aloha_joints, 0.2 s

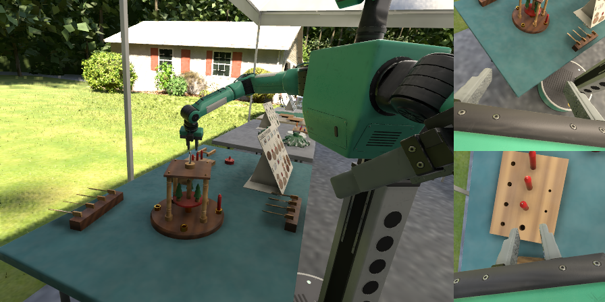R joints 77 67 -102 95 65 -85 138, 524 -539 140, -10 -41 -91, -97 23 0, 31. L joints 119 111 -102 112 132 -89 -65, 361 490 430, 21 -72 -66, -96 -28 -1, 110. Torso joints 701. Base. Camera 564 685 515, -17 -94 -30, -98 15 8
[2.071, 1.941, -1.776, 1.963, 2.299, -1.547, -1.139, 1.00, 1.343, 1.168, -1.775, 1.664, 1.127, -1.479, 2.408, 0.28, 0.701, 0.000, 0.000, 0.000]

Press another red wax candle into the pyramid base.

[2.072, 1.939, -1.776, 1.962, 2.300, -1.550, -1.141, 1.00, 1.323, 1.165, -1.778, 1.577, 1.143, -1.447, 2.413, 0.28, 0.701, 0.000, 0.000, 0.000]
